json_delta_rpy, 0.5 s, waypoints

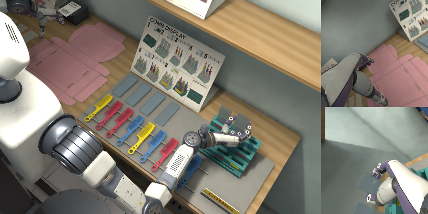R 641 -475 191, 100 0 1, 0 -100 -6, 46, tips 14 14 124, 24 76 125, 6 76 125, -10 43 56, -22 41 51. L 468 391 294, 0 0 -100, -100 0 0, 96, tips 15 12 123, 21 -106 124, 4 -106 125, -13 -107 122, -28 -104 102. Camera -146 -618 1272, 48 33 -81, 61 -79 4

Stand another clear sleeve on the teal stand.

{"right": {"position": {"x": 0.7, "y": 4.5, "z": -12.0}, "rotation": {"roll": -2.5, "pitch": 0.1, "yaw": 0.0}, "grip": 0.33, "thumb": {"thumb_x": 0.7, "thumb_y": 14.3, "thumb_z": -2.0}, "index": {"index_x": -0.6, "index_y": -6.9, "index_z": -0.9}, "middle": {"middle_x": -0.2, "middle_y": -6.9, "middle_z": -1.7}, "ring": {"ring_x": -0.4, "ring_y": -0.5, "ring_z": 0.4}, "little": {"little_x": 0.7, "little_y": -0.9, "little_z": 0.9}}, "left": {"position": {"x": -0.3, "y": 0.2, "z": 0.2}}}
